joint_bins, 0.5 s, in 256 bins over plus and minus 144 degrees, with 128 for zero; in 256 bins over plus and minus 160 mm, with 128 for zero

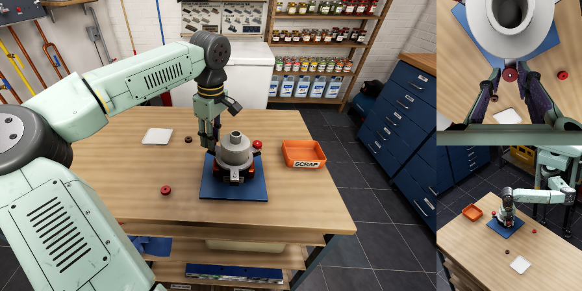R joints -44 112 78 101 66 97 74, 689 -93 109, 0 0 -100, -70 72 0, 32. Torso joints 595. Base. Camera 239 -17 474, 75 -16 -65, -21 -98 0

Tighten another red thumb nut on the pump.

128 129 129 128 127 127 71 67 128 128 128 128
